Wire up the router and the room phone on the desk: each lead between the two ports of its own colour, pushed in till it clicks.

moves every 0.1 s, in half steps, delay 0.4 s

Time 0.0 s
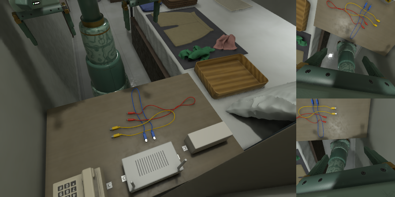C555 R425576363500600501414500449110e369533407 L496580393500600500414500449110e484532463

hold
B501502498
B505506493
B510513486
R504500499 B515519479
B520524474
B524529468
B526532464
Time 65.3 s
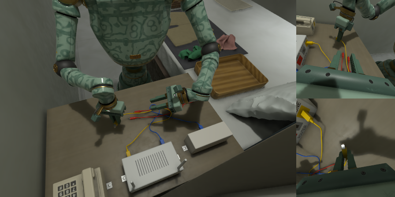C555 R468663329511599488403513519011e406626380 L506643341410543497496500600031e582620410

R516488511489444495500
R516492511489444497500
R517492513487444496500
R517492513487444496500
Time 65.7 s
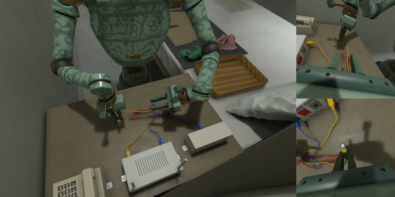C555 R471660331521597485406516470011e402625381 L506643341410543497496500600031e582620410

R514494515489444497500e495500503
R514494515489444497500
R516496515487444496500
R516496515487444496500
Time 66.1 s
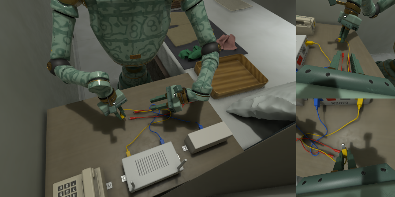C555 R474658334531594487428514432011e399624380 L506643341410543497496500600031e582620410

R516496515489444495500 L494502500
R514496515489444495500 L461518499
R512496514489448497500e507500496 L432530498
R508498509492468498500 L446522499
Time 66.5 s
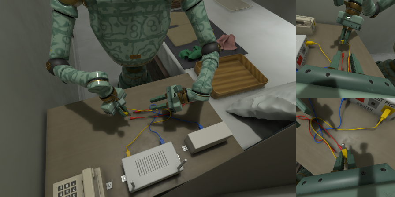C555 R478657337538592493463508407011e398624380 L506643341410543497496500600031e582620410

hold
R501498502500498500500
L501498502
hold
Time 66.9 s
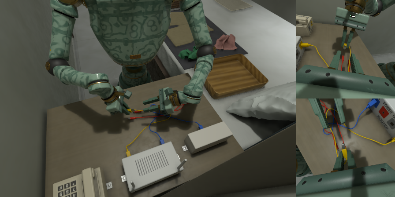C555 R481656340542591501502501400011e399623379 L497648340410542497497500600031e577622408

hold
R500500500
hold
hold
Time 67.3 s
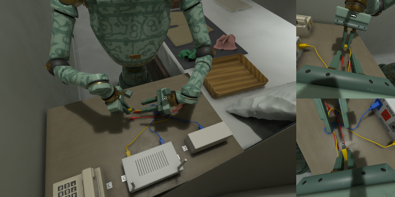C555 R481656340542591502504500400011e399623379 L496648340410543497496500600031e576623408

hold
L482508497
L462514495
L457516496
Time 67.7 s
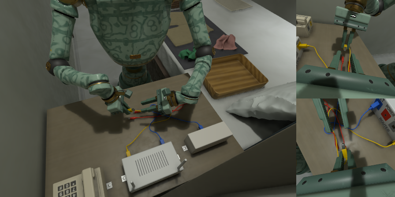C555 R481657340542591502504500400011e399623379 L496648340410543497496500600031e576623408

L463516499
L473512500
L484506499
hold
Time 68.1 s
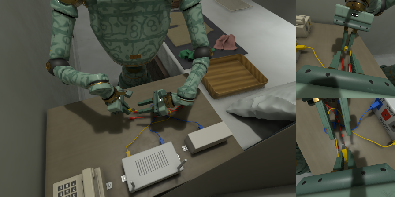C555 R481657340542591502504500400011e399623379 L492649340410543497497500600031e572624407

hold
L499500502500500500469
hold
hold
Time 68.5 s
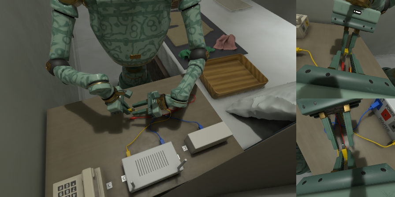C555 R481657340542591502504500400011e399623379 L486652339410543497497500600031e568625406

L500498500
hold
hold
hold
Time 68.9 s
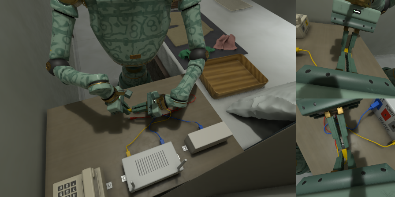C555 R481657340542591502504500400011e399623379 L486653339410543497497500600007e568626406

R499500502500500500521
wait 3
L499500502494502500500
R500498500498500491500 L499500502461518499500
R502500501499500481500 L500498500425534499500
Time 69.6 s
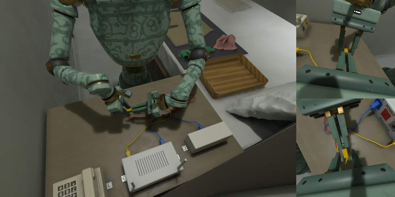C555 R481657340542591502504500400032e399623379 L486652339410543497497500600007e568625406

R502500501501500477500 L500498500409542498500
R502500501501500477500 L500500500407542497500
R502500501501500477500 L500500500405542497500
R502500501501500477500 L500498500407542495500
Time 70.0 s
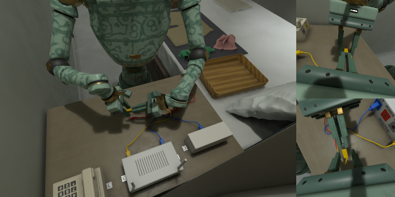C555 R481657340544590502504500400032e399624380 L486653339410543497502513599007e567626406

R502500501501500477500 L499498502407544495500
R502498501500500479500 L499498502413542497500
R500498500500500487500 L500500500444526498500
R500500500499500496500 L500500500481508501500
